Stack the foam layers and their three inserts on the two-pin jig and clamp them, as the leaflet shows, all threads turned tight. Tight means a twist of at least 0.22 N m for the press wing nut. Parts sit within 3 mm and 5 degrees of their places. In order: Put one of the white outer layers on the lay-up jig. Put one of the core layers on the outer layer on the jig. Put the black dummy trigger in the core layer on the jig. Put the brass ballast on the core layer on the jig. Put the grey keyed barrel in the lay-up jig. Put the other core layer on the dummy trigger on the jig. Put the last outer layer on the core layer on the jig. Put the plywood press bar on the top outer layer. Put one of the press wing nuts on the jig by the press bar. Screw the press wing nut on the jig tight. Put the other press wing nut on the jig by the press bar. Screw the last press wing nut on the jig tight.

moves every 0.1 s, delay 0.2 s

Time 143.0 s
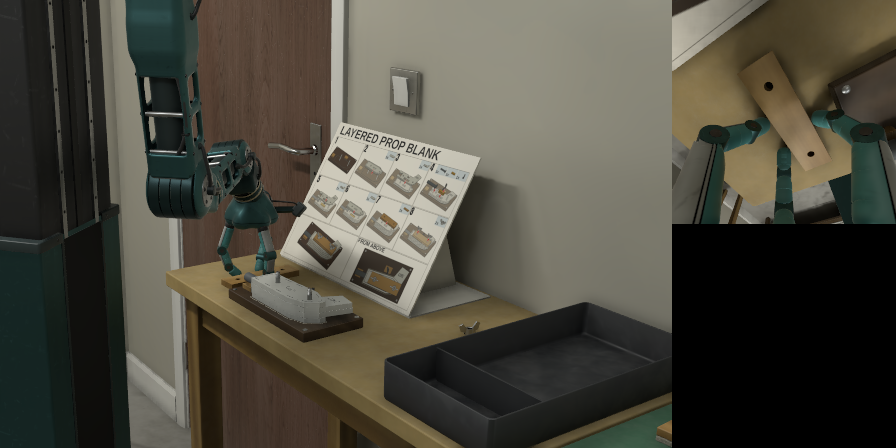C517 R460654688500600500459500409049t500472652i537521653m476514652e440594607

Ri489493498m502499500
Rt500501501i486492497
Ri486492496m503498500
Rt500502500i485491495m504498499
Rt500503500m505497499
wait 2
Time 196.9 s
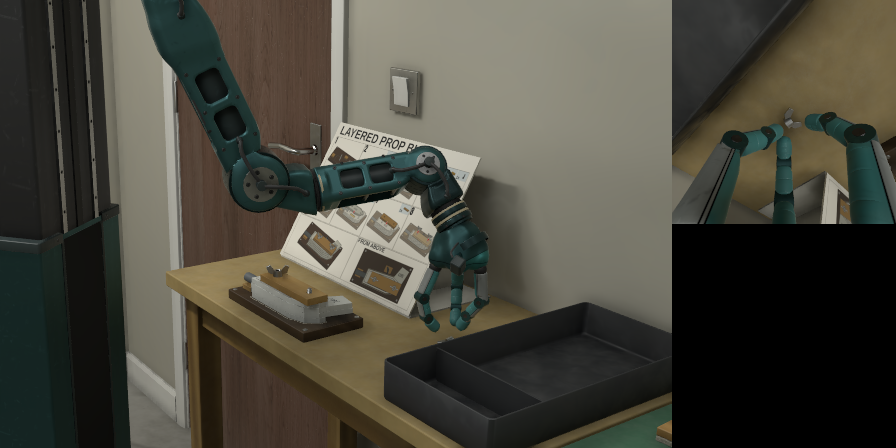C517 R547646608500600500421500561021t500490653i532518652m491505652e469588602

R493509498
R496507499
R498507499
R500505500
R500504500m499500501
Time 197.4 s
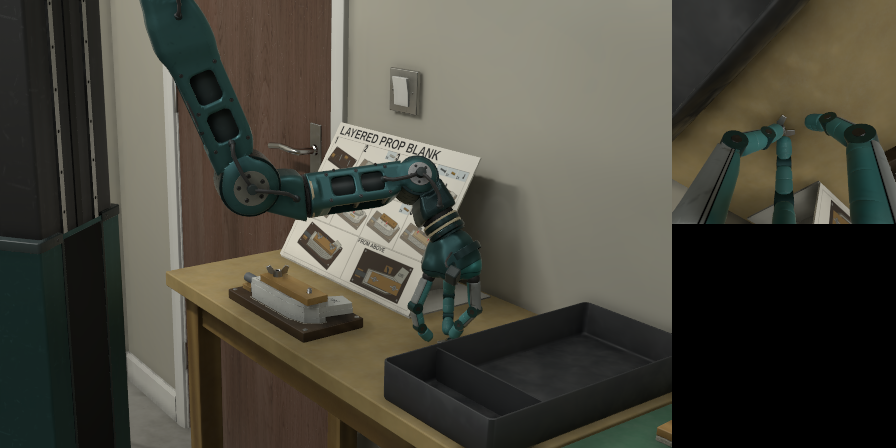C517 R544650607500600500418500558021t500490653i532518652m491505652e466589601

Rm499501502
R501503499m498501503
R502503499m497502503
R503504500m496502504
R502504500m495503503
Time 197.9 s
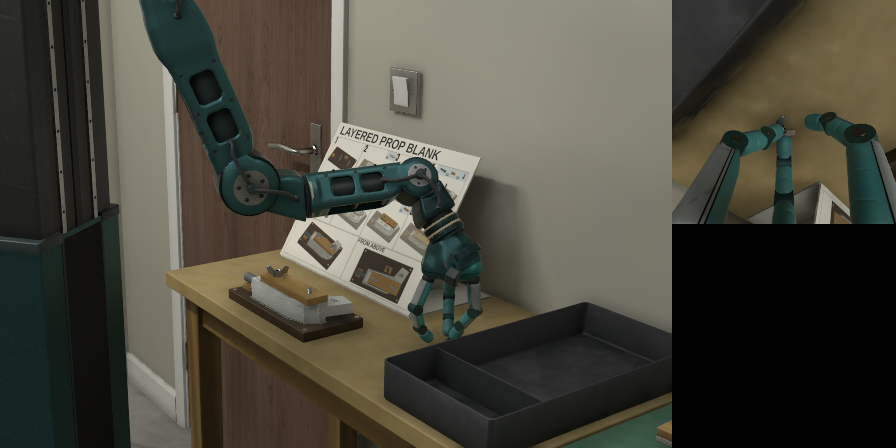C517 R545651608500600500418500558021t500490653i532518652m492505652e466589602

R503501501m498501500
R503501502m501499497
Rt500498500
Rt500498501m504498496
Rt500498501m502499499
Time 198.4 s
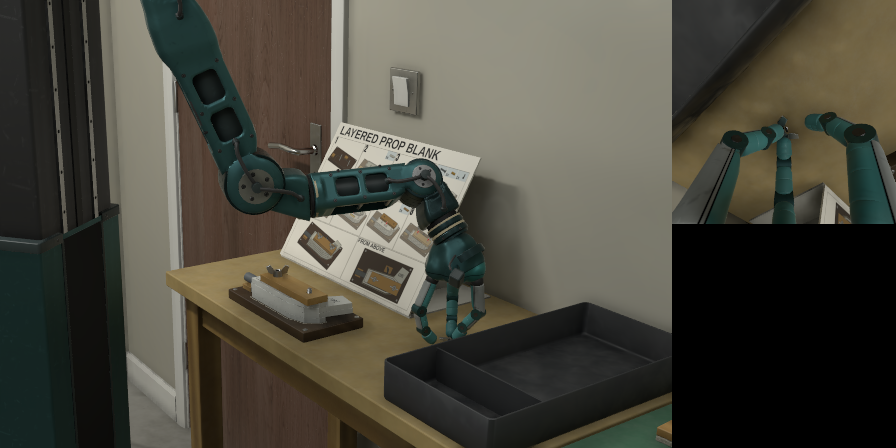C517 R546651608500600500418500558022t500490652i532518652m489506653e468589602

hold
Rt500500501m500500502
R501502501t500501501m501500502
R502502501t500502500
R502502501t500503500m502499501
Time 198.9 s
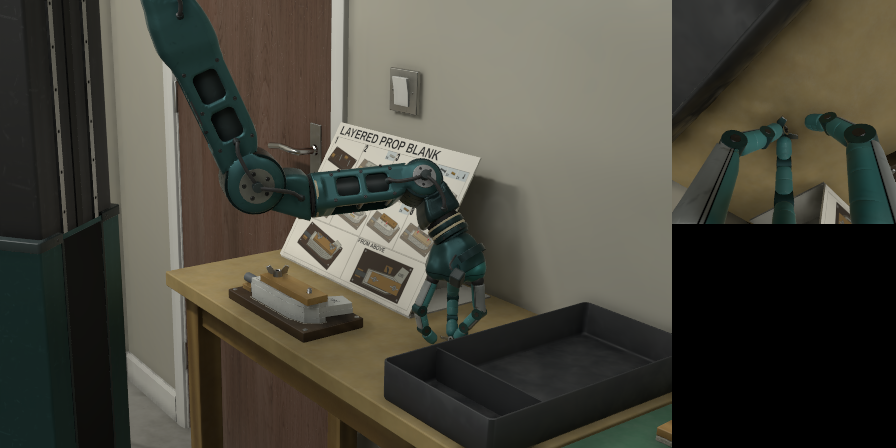C517 R546651608500600500418500558022t500489653i532518652m491505653e468589602

R502502501t500503498m502499499
Rm503499498
Rt500501497m501499497
Rt500499498m500500498
hold
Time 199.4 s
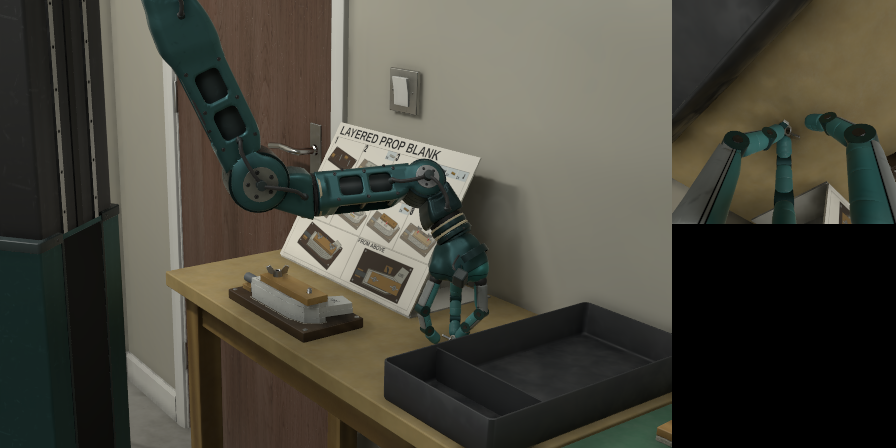C517 R547651609500600500418500558020t500491652i532518652m491505653e469588602

Rt500498502
Rt500498504m501500501
R501501500t500501503
R501502501t500501503m501499502
R501502501m502499501
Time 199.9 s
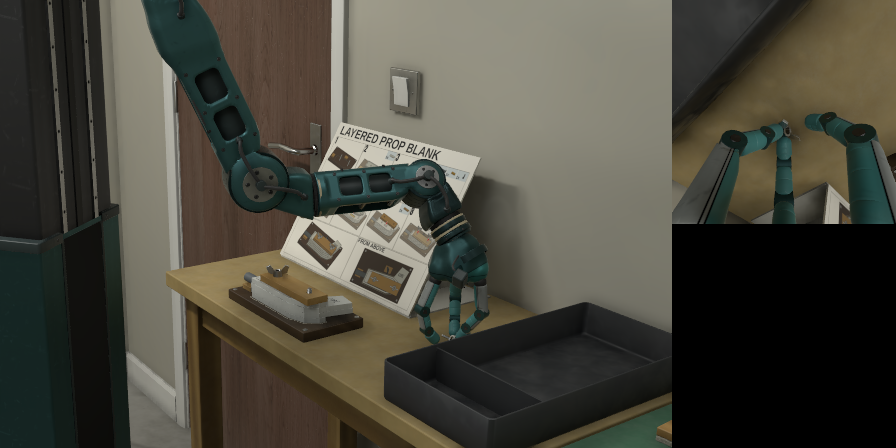C517 R547652609500600500418500558022t500489653i532518652m491505653e469588602

R501503501t500501500m502499500
R501504501t500501496m503498498
R501504501t500496497m501499497
hold
R502501501t500501500m499501500
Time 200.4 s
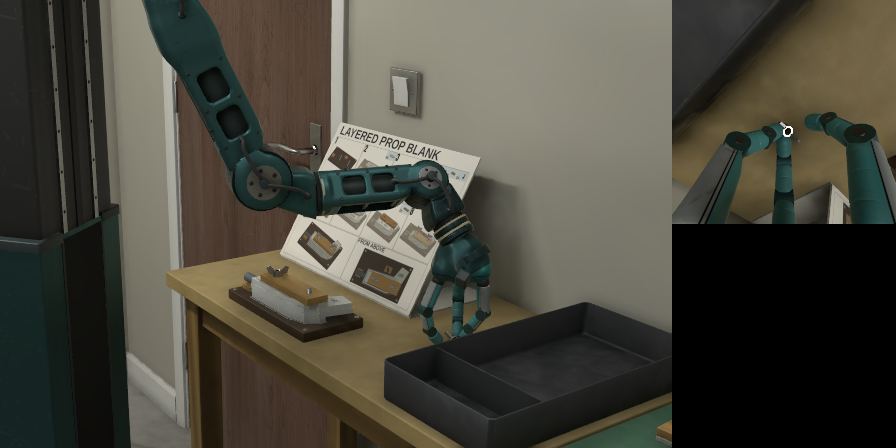C517 R548652609500600500418500558021t500490653i532518652m492505654e470588603

R503501501t500503500
R503500501
hold
hold
hold
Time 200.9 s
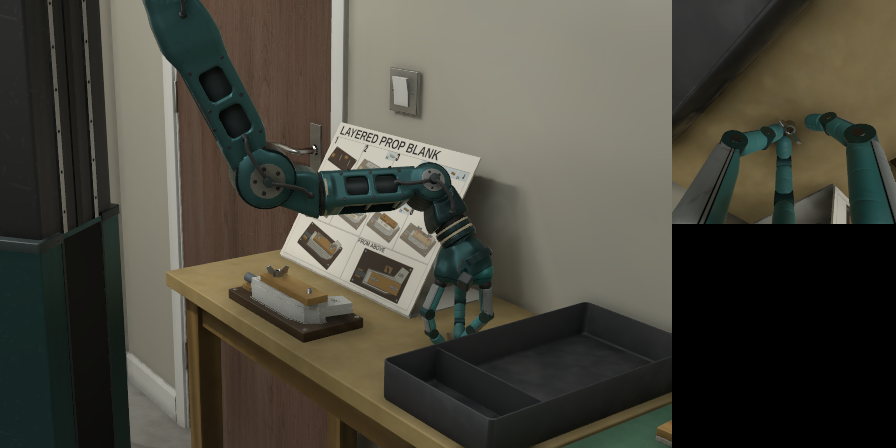C517 R549653610500600500418500558021t500490652i532518652m491505653e472587603

R501500501
R502500501
R503499501
R502496501
R501492501
R500489500
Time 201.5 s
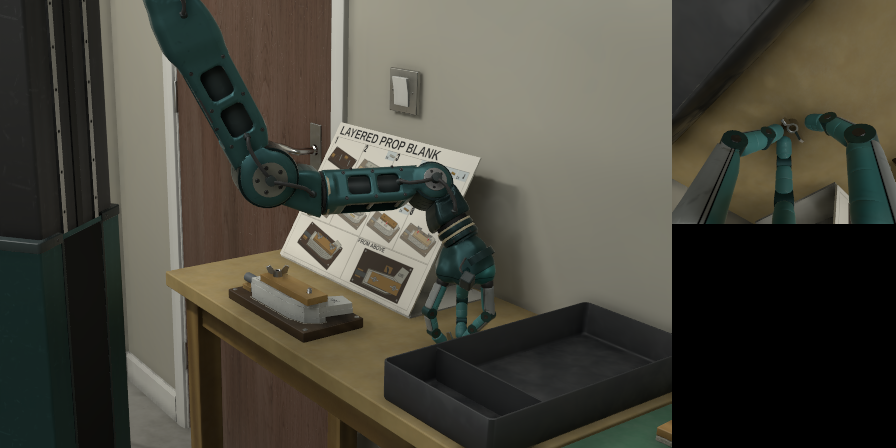C517 R550653610500600500418500558021t500490652i532518652m491505653e472587604

R499488499
R497490498
R497492499
hold
hold
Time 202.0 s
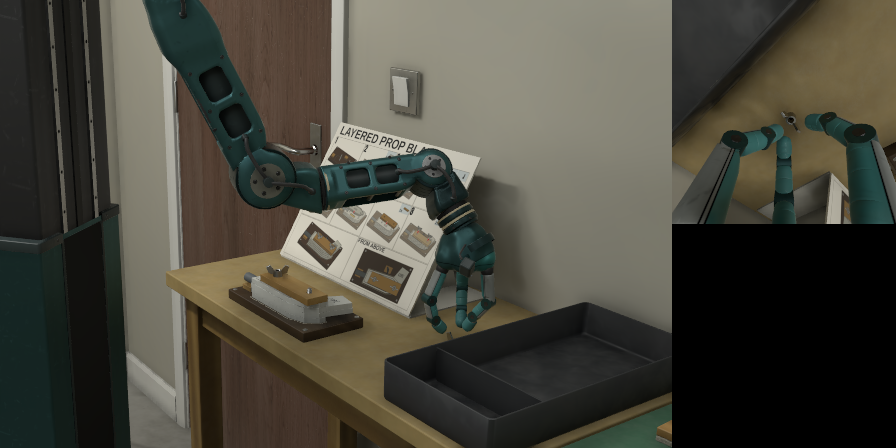C517 R550647610500600500418500558021t500490652i532518652m491505653e472587603

hold
hold
hold
R499494499500498500500t500489500i486492500m491505499
R499489499500496500500
R498492498500494500500i488493500m492505500
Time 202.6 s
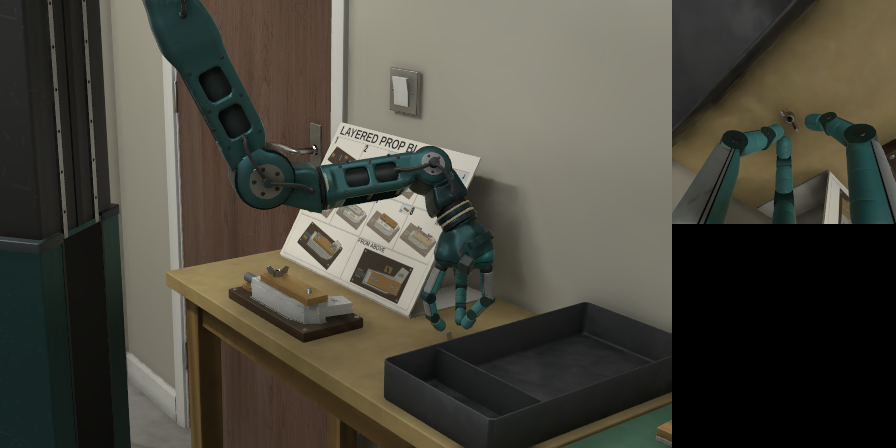C517 R549646610500600500418500558021t500490652i532518652m491505653e471587603

R498496498500491500500
R498499497500490500500
R498500497500491500500
R498503498500494500500
R499504499
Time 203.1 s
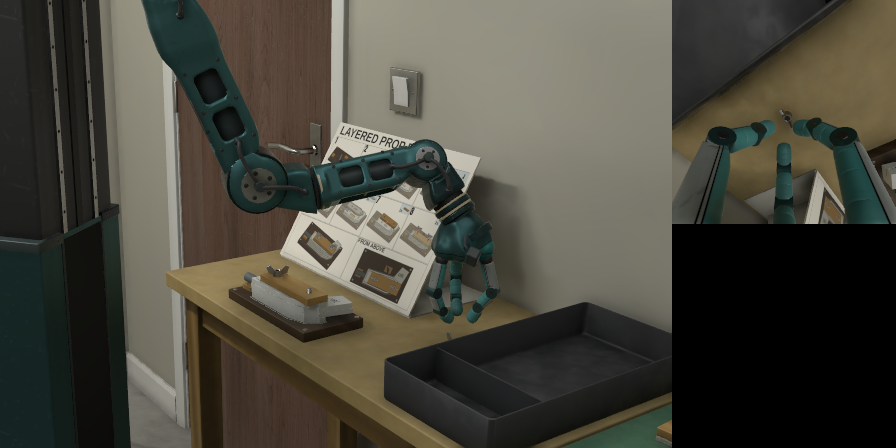C517 R548643609500600500411500545025t500479652i518511652m482510652e469588602

hold
hold
hold
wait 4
R500510500
R500519500
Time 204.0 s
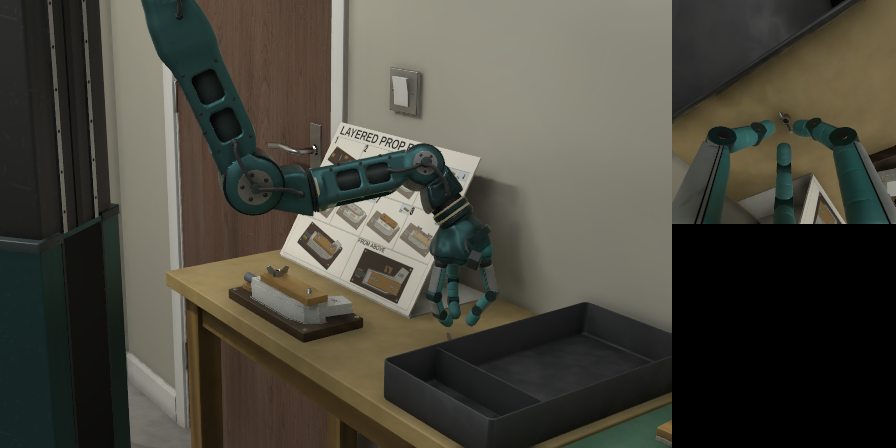C517 R548644608500600500409500542025t500479652i518510652m482510652e468589601

R500519500
R500515500
R500511500
R500507500
hold
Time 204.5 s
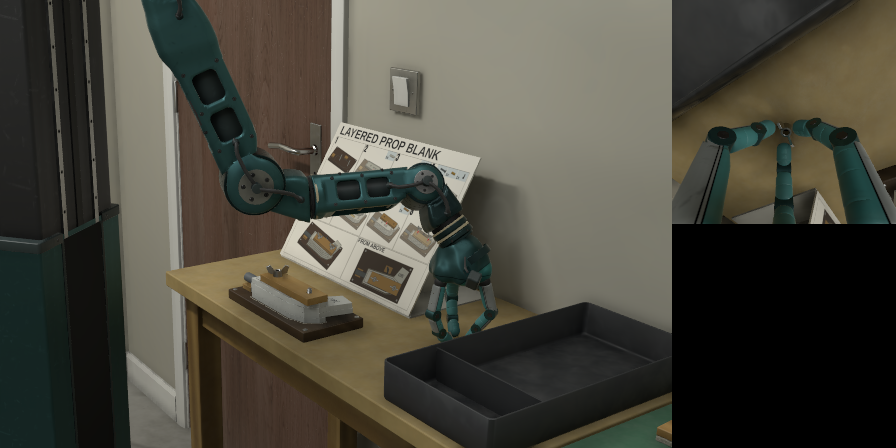C517 R548653608500600500409500542025t500479652i518510652m482510652e468589601

hold
R500500500
hold
Rt500502500i498499500m502499500
Rt500505500i496498500m504498500
hold
Rt500505500i496498500m504497500
Rt500505500i496498500m504497500
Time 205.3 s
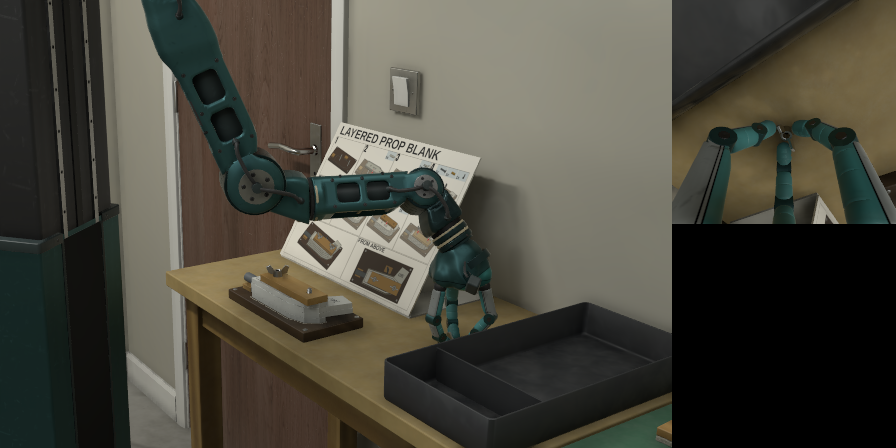C517 R548654608500600500409500542022t500481652i517510652m484509652e468589601

Rt500505500i496498500m504497500
Rt500502500i500500499m505497500
Rt500499500m505497500
Rt500502499i496497498m504498498
Rt500506497i491495496m507496495
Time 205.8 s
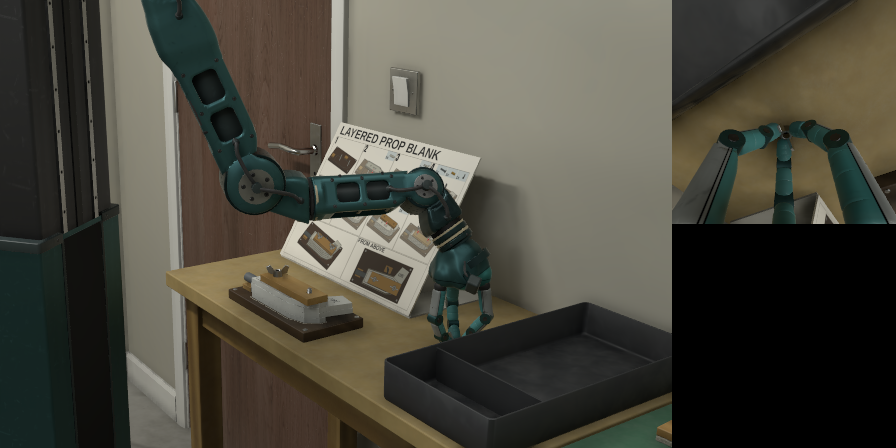C517 R548654608500600500409500542012t500487653i514508653m488507653e468589601

Ri491495497m505497496
Rt500504498i493496497m504498497
hold
hold
R500489500i493496497
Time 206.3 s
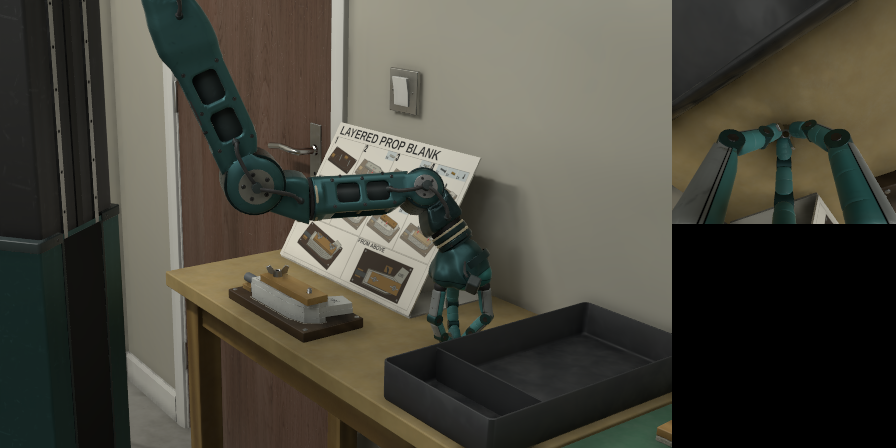C517 R548654608500600500409500542009t500488652i514508653m490506652e468589601

R500476500
R497463501i492496497
R492454502t500504498i492496496m505497498
R481454505t500505498i491495496
R470461508
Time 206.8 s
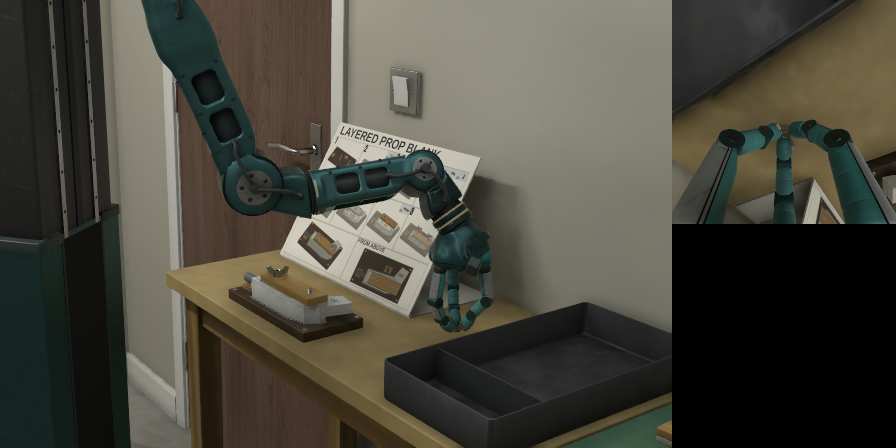C517 R548644608500600500409500542010t500488652i514508653m490506652e467589601

R459475511m505497497
R451489513i491495495
R447497515i490495495
R446500515500499501500
R446501514
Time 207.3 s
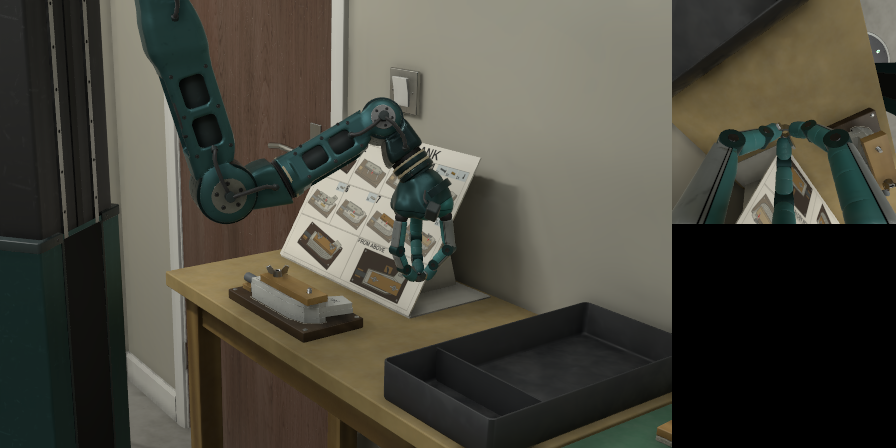C517 R530627613501600500409501542009t500488652i514508653m490505652e455593600

R447502514
R448503514
R451505513
R463511510
R477517506
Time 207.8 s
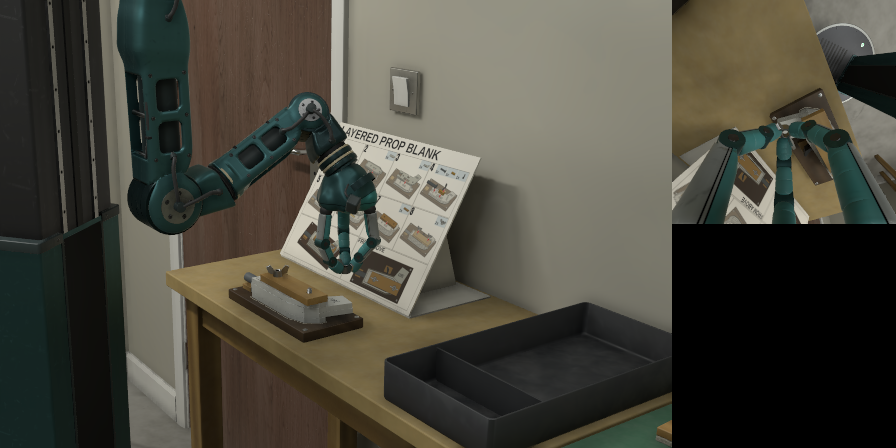C517 R501627621501600500409501541009t500488652i513508653m490506652e435595592

R489516503
R497511501
R500505501
hold
Ri490495495m504498498
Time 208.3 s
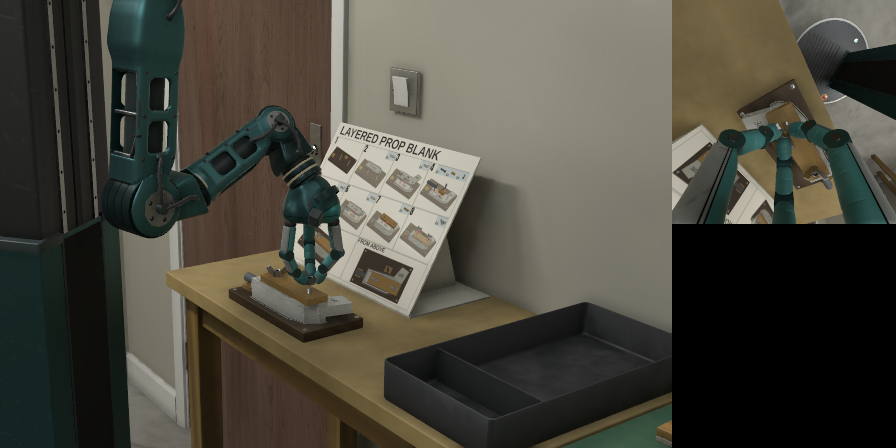C517 R490634624500600500409500541009t500488652i513508653m490506652e429594586

Ri490495495
Ri490495495
Ri490495495
Ri490495495
Ri490496495
Ri490496495
Ri490496495
Ri490496495
R499502500i490496495
R499503500i490496495
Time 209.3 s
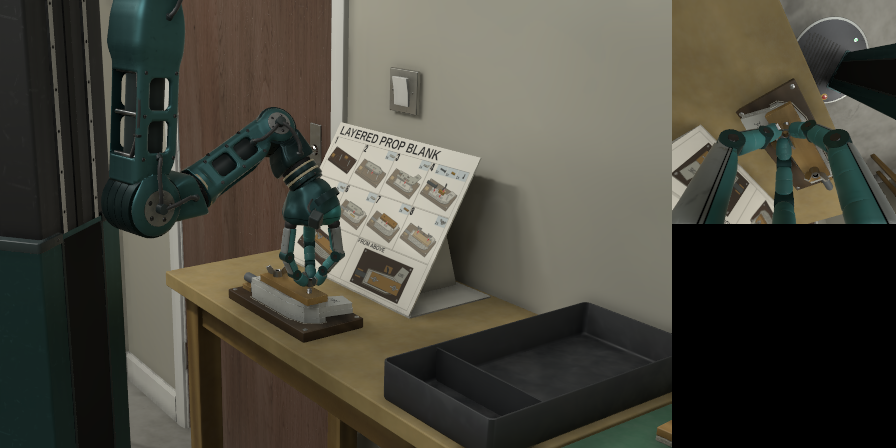C517 R489634624500600500409500541009t500488652i513508653m490506652e429594586

R499503500i490496495
R500503500i490496495
R500502500i490496495
R500502500501500500500i490496495
Ri490496495
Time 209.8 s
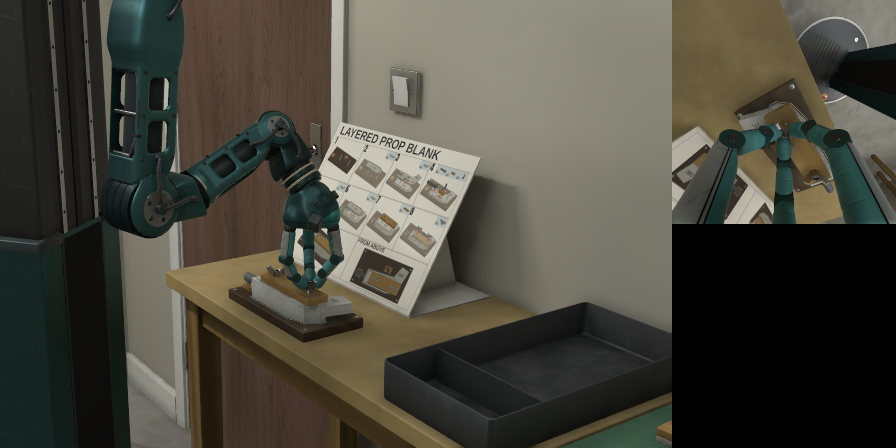C517 R489636625500600500409500541009t500488652i513508653m490506652e429594585

Ri490496495
Ri490496495
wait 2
Rt500503499i495498498m502499499
Rt500499500i499500500m501500500
Ri501500500m499501500
Rt500498500i501501500m498501500
Rt500498500i502501500m498501500
Rt500497500i502501500m497502500
Rt500490500i507504500m492505500
Rt500486500i511506500m487507500
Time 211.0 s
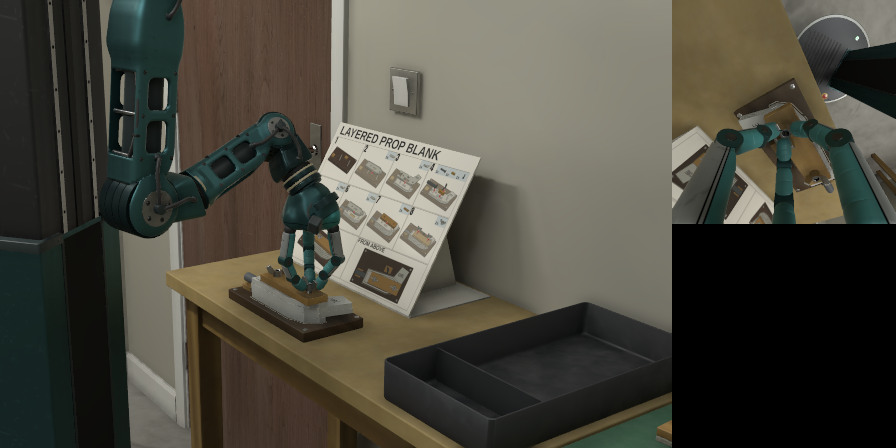C517 R489636625500600501409500541014t500485653i516509653m488507652e429594585

Rt500484500i513508499m485509500
Ri509505500
hold
hold
R502499501
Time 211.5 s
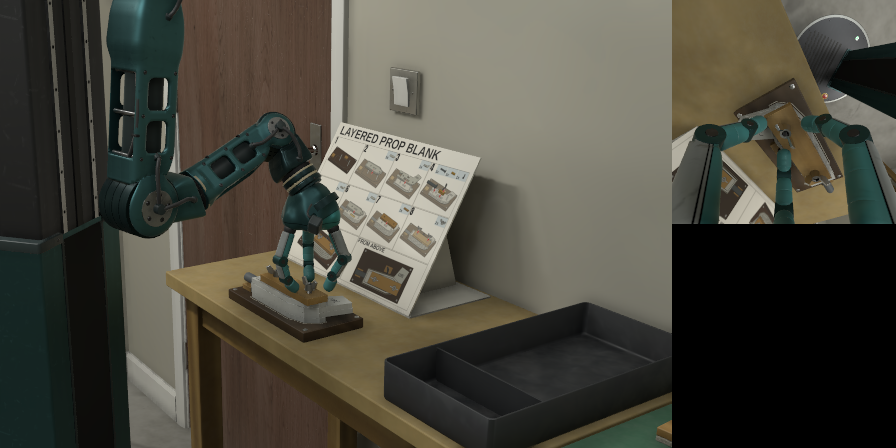C517 R489636625500600501409500541048t500467653i528516652m473516652e429594585

R505496504
R504495510
R501497519
R504500523
R513500521
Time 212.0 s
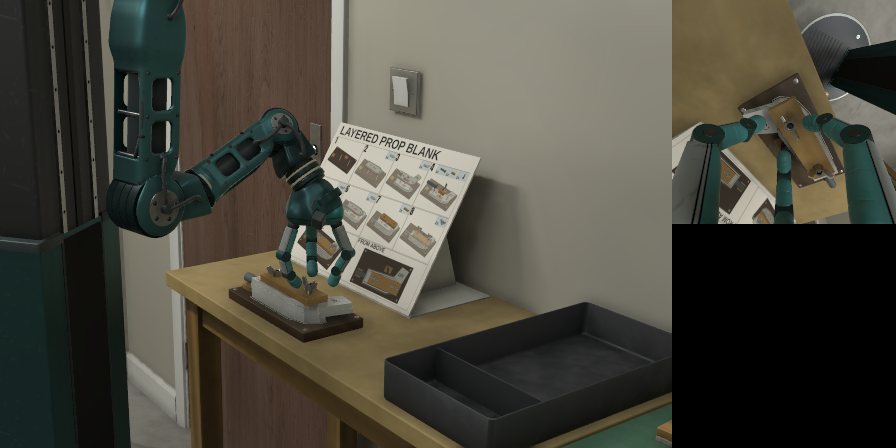C517 R491635628500600501409500541050t500466653i529517653m471517652e431594587

R521500511
R524500499500500500500i497498499
R520500488i495497498
R512500479
R500500475i495497499
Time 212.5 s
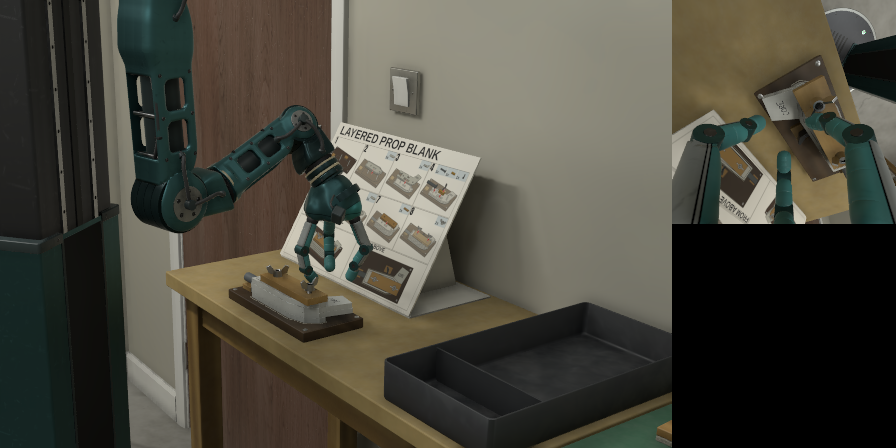C517 R499635633500600500409500541052t500466653i532518653m471517652e438595595

R486501477
R477501487i502501501
R474501499i506503502
R478502511i508504502
R487502521i509505503
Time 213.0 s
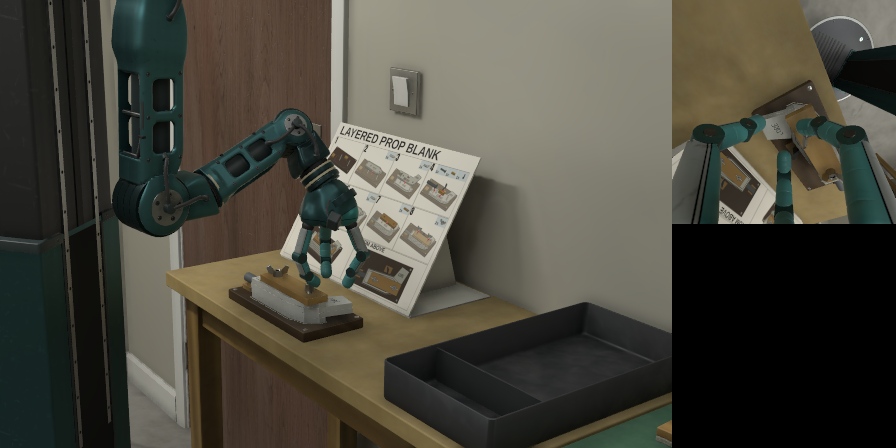C517 R495634624500600501409500541045t500466653i522513650m471517652e432594590

R499501525i509505502
R512500522i504502501
R521500512
R524500500i497498500
R520500488i494497499
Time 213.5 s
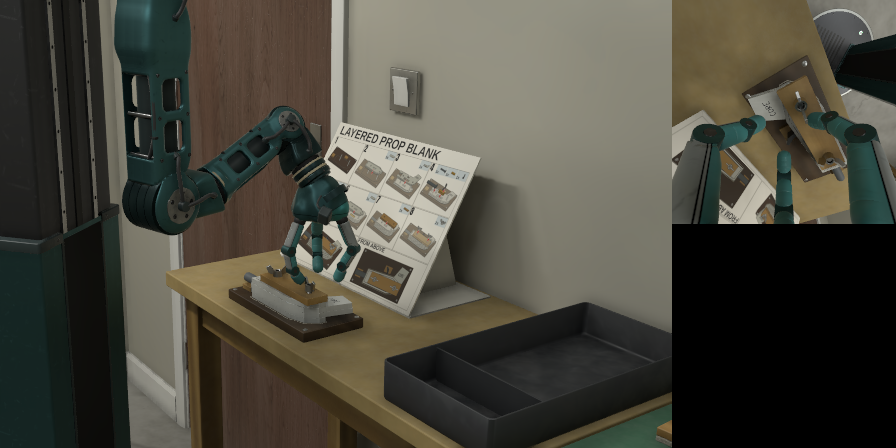C517 R494635634500600500409500541055t500466653i535520654m471517652e436595592

R512500478i492496498
R500500475i493496498
R487501477i495497499
R478502486
R474502498i503502502
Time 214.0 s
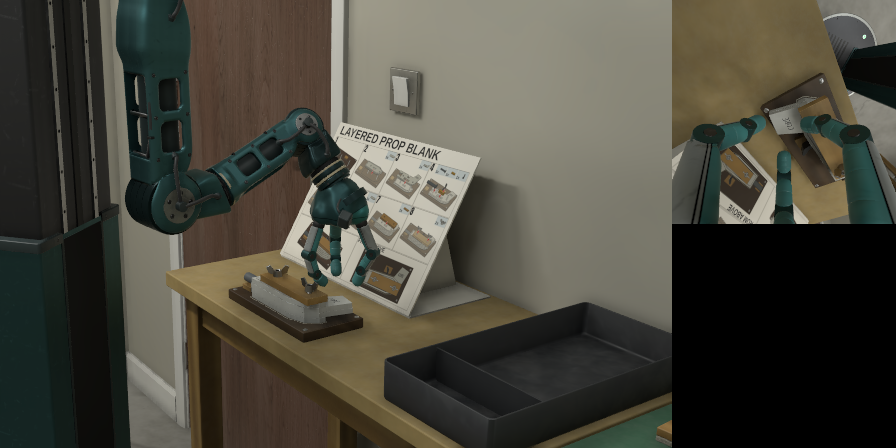C517 R500635627500600501409500541047t500466653i525515651m471517652e436595593

R477501511i506504502
R485501522i508505503
R498502525i509505503
R512501522i505503501
R520500512i501500500
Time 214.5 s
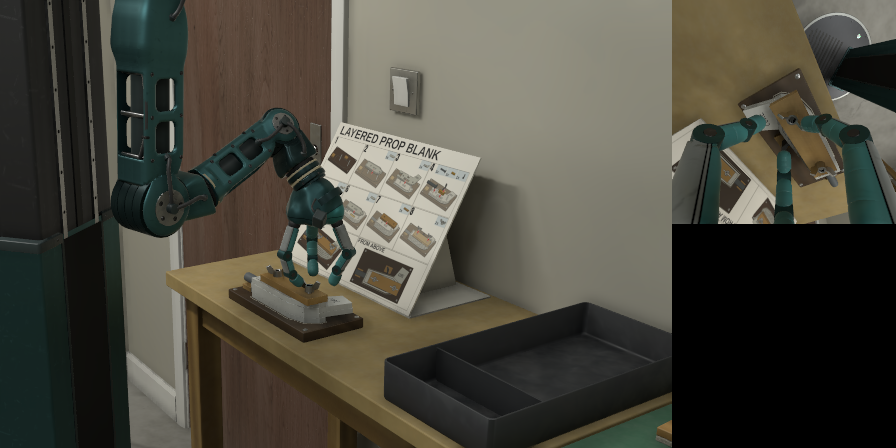C517 R491635630500600500409500541051t500466653i530517653m471517652e432594588

R524500500i498499499
R520500487i495497499
R511500478i493496498
R499500475i493496498
R487501477
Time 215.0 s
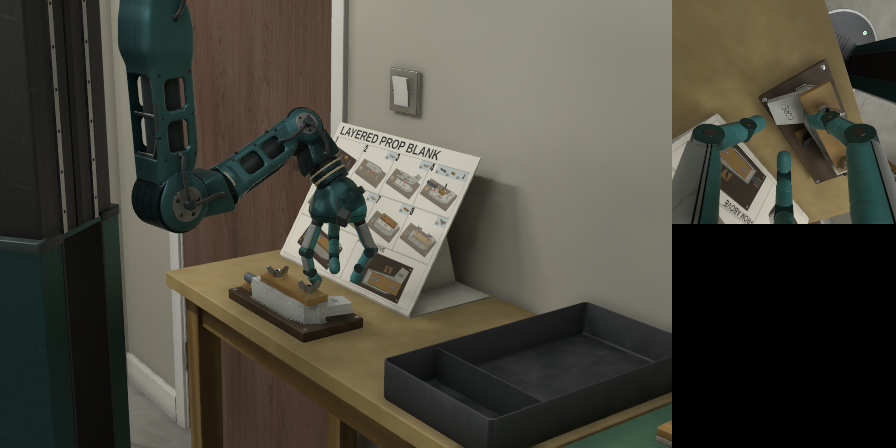C517 R500635631500600501409499541053t500466653i533519653m471517652e438595595

R478502487
R474502499i504502502
R477501511i506503502
R486501521i507504503
R499501525i506503502
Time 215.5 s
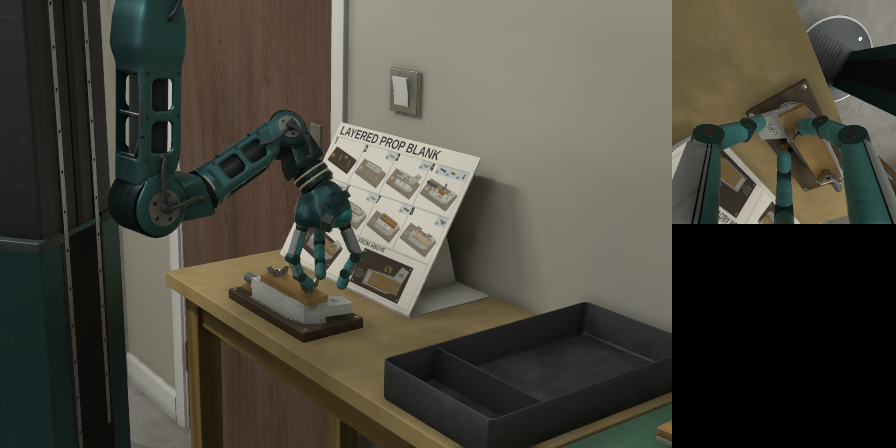C517 R493635625500600500409500541046t500466653i524514651m471517652e431594588

R512501522
R521500512
R525500499i497498499
R520500487i495497499
R510500479i493496498
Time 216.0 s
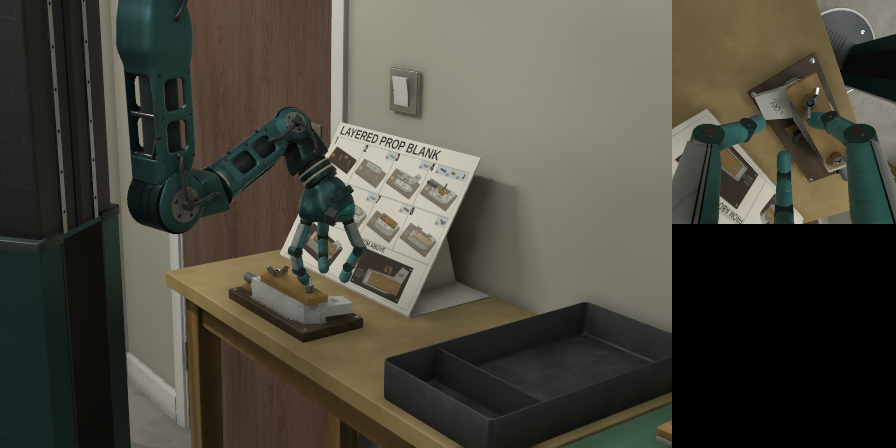C517 R497636634500600500409500541054t500466653i535520654m471517652e437595594

R502500480i494496498
R499501488i496498499
hold
Ri502501501
Ri503502501
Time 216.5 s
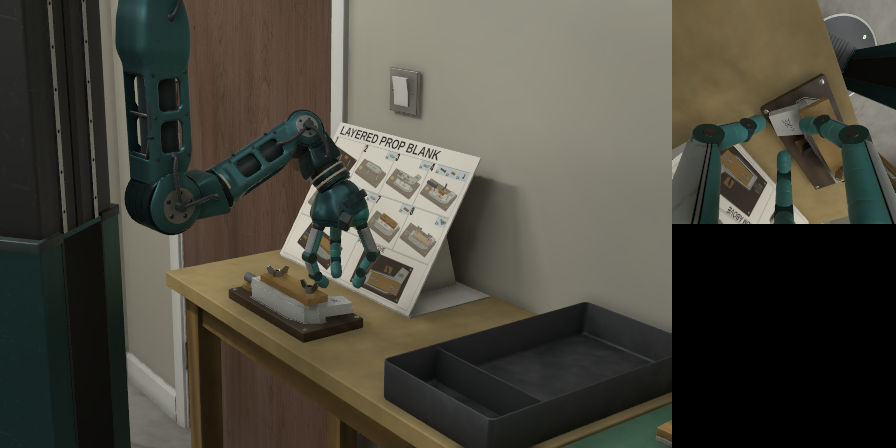C517 R501635627500600501409500541047t500466653i525514651m471517652e436595593

R494501497500496500500i504502502
R485501492500488500500i505503502
R477501494500483500500i507504502
R472501503500482500500i508505502
R475501512500482500500i509505502
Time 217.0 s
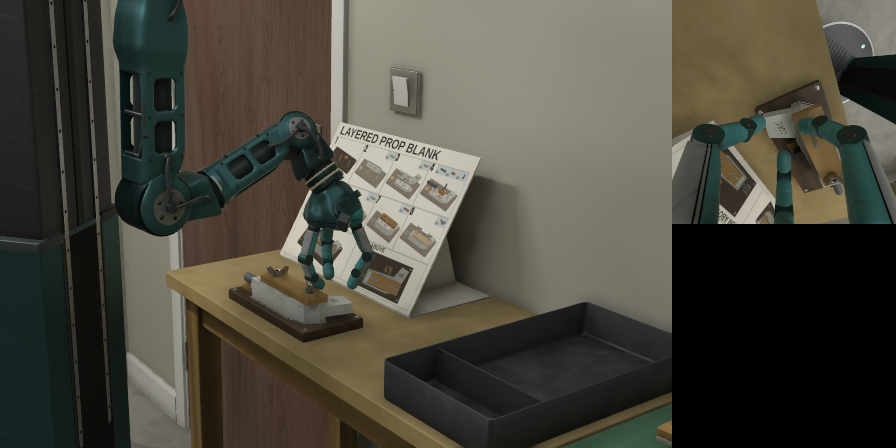C517 R497636626500600500405500530046t500466653i524514651m471517652e433594590

R484501517501481500500
R492500517501481500500
R496500515501482500500
R498500512500482500500i495497499
R500499510500482500500i493496499
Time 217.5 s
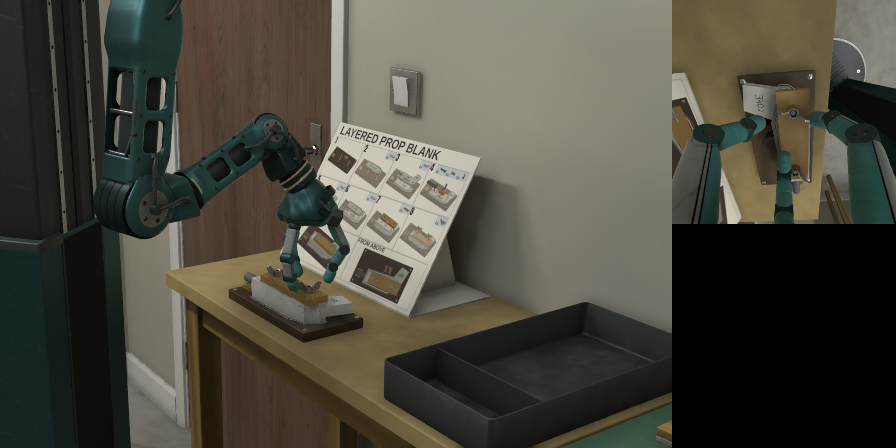C517 R487636632500600500400500495056t500466653i537521654m471517652e428593583

R504499510501486500500i490494498
R509498509i487492498
R515498507501501499500i484491497
R521498505501509499500i482490496
R525498503500515498500i480489495m498501501
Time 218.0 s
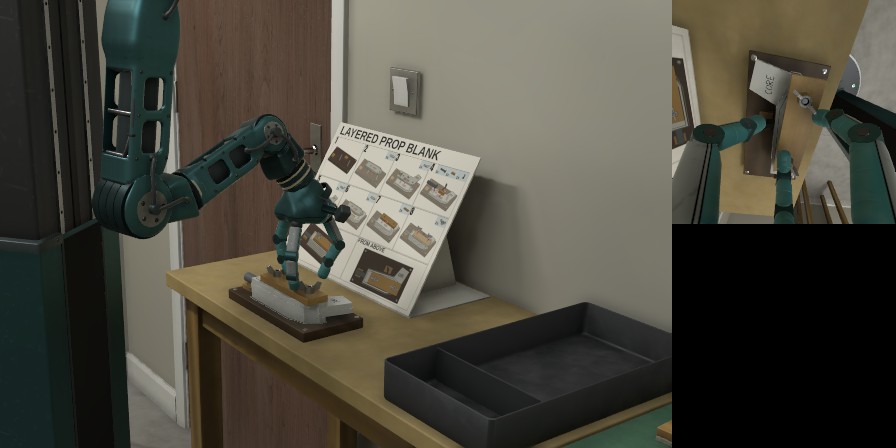C517 R486636636498600500403498475057t500466653i540523654m473516652e428593583

R527499500499516498500i478488495
R528498496499515498500i479488494
R519500492500516500500
R511500491500517499500i498499499
R507499492500517499500i508505503
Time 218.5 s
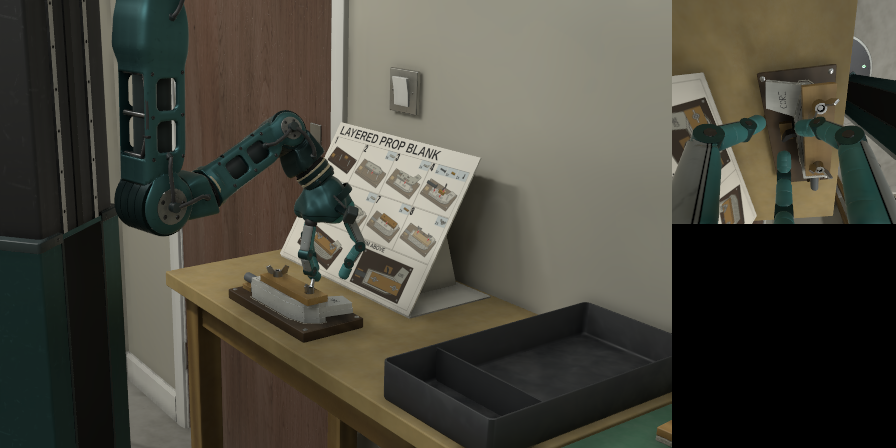C517 R496636636499600500400499506042t500466653i519511649m471517653e433594590

R506499492499518500500i511506504
R507500491499518500500i510506504
R507501492500514500500i506503502
hold
hold
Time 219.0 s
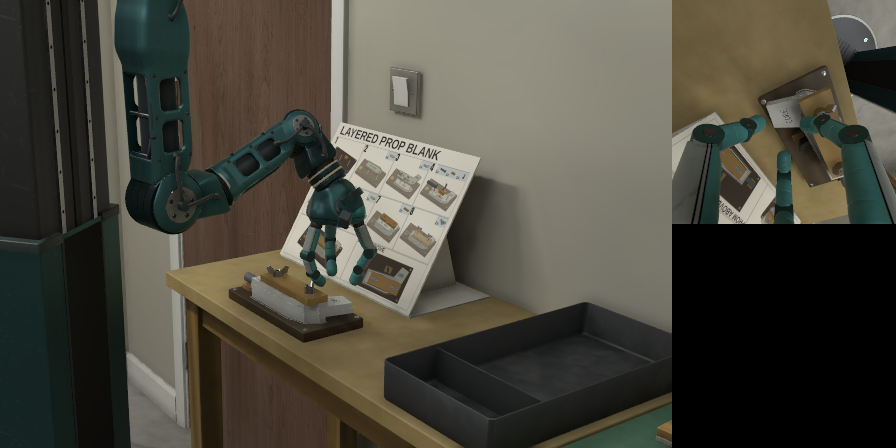C517 R500636631500600500408500538049t500466653i527516652m471517653e437595593

hold
hold
hold
hold
R501500500
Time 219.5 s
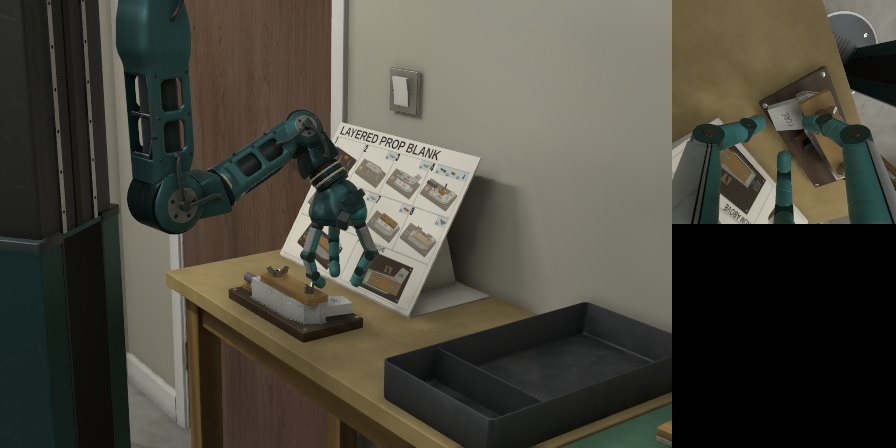C517 R500636630500600501409500541050t500466653i529516653m471517653e437595594

hold
R498500503500496500500
R494500508500489500500
R494500508500484500500
R497500503500482500500
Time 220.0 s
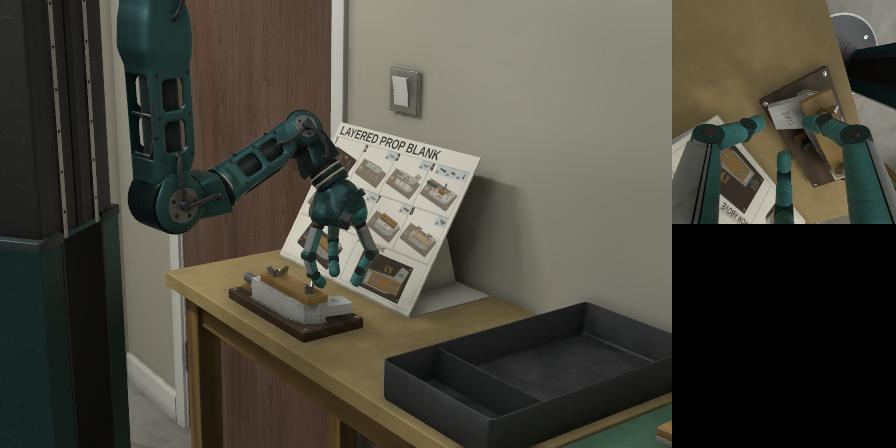C517 R500636631500600501407500536050t500466653i529516653m471517653e437595594

R498500498500482500500
R498499496500482500500
R496499495500482500500
R495500495500482499500
R494500494501482499500
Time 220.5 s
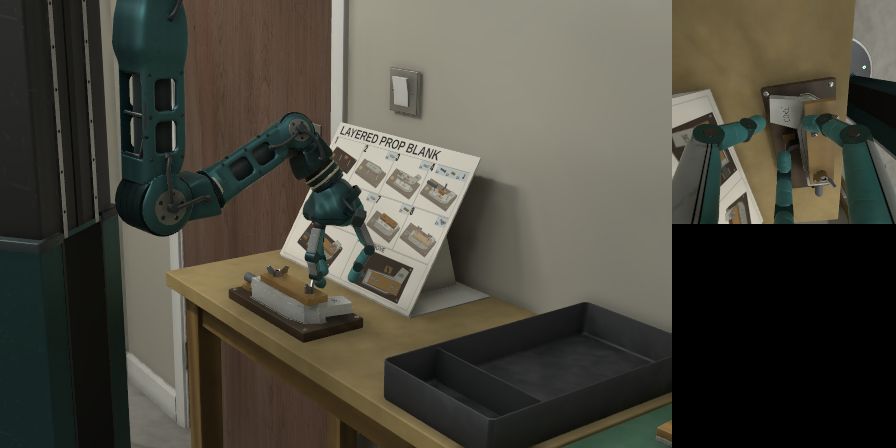C517 R498636632500600500400500503050t500466653i529516653m471517653e433594590

R492500493501482500500
R491500494500486500500
R491500494500493500500
R493500495500503500500
R495501496500512500500
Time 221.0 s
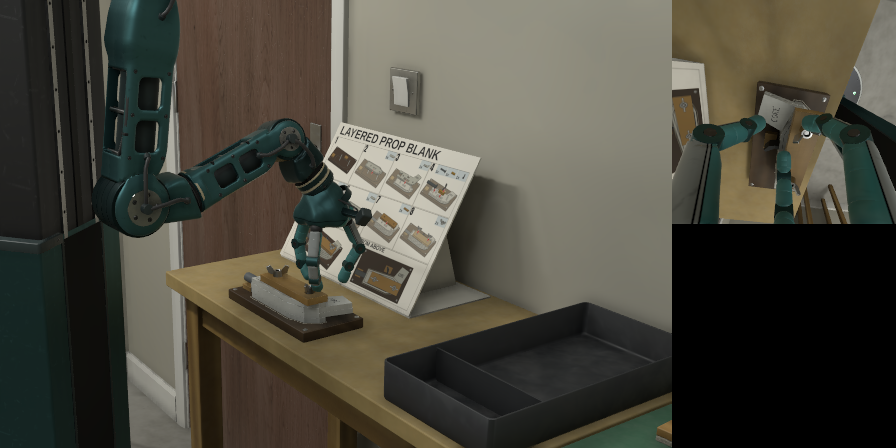C517 R494636629500600500404500473050t500466653i529516653m471517653e426593585

R497500498500517500500
R498500499500518501500
R496500500500519501500
R495500501500519500500
R494500503500519500500
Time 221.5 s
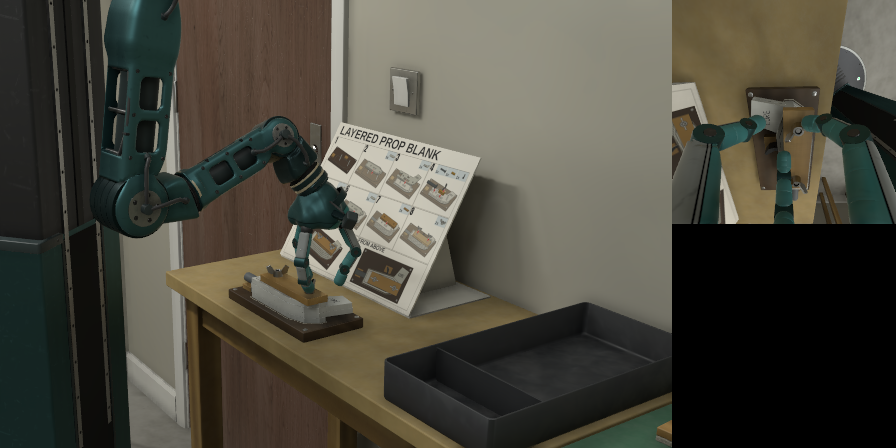C517 R492636627500600500400500497050t500466653i528516653m471517653e425593584

R494500504500519501500
R494500505500520501500
R494500507501520501500i501501499
R494500508501516501500
hold
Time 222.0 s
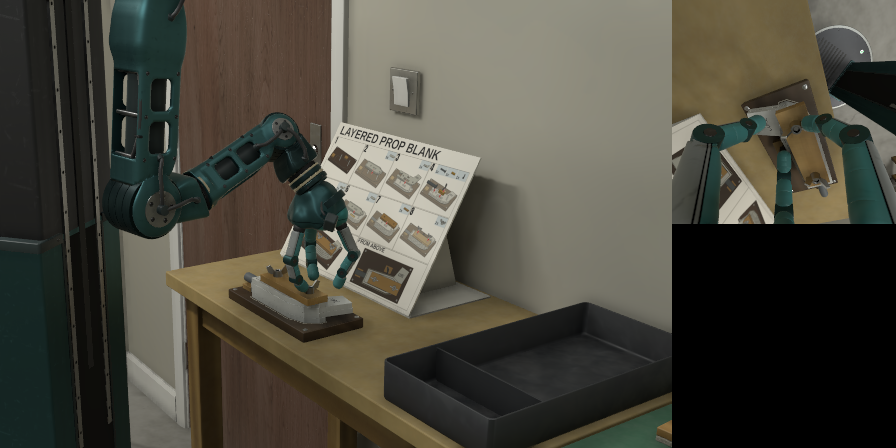C517 R492636626501600500405501531050t500466653i528516653m471517653e429594586

hold
Ri502501500
hold
hold
R499499503
R504498497
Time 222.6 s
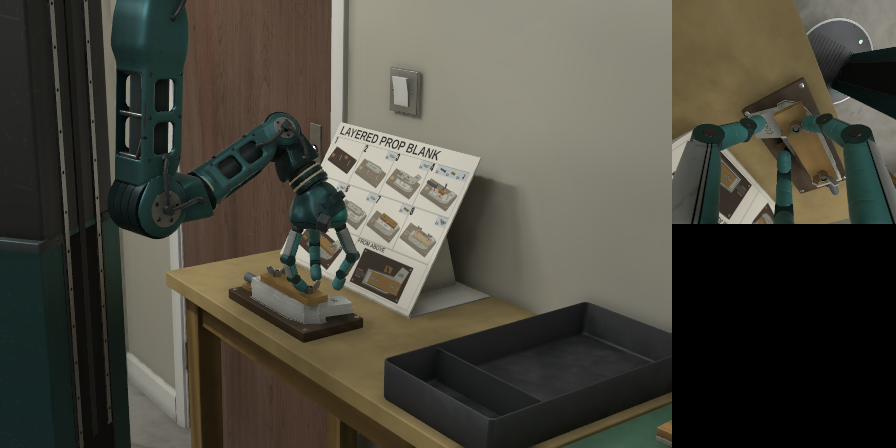C517 R492636626501600499408502539050t500466653i528516652m471517653e431594587

R503495497i502501501
R501491499i501500501
R500486499i499500501
R497483501500499501500i498499500
R483485509500495501500
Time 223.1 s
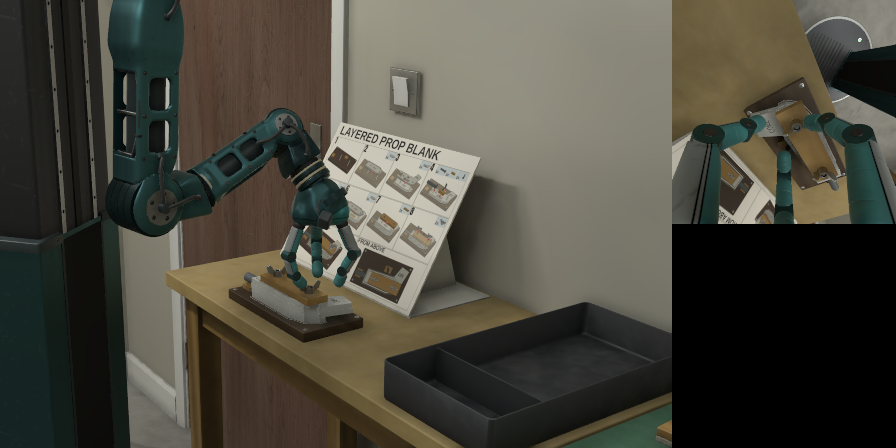C517 R493634625501600500408500540052t500466653i531518653m471517653e431594588

R468489517500491500500
R459494521500488500500
R457498522500487500500
R458501522500488501500
R462503520500489501500
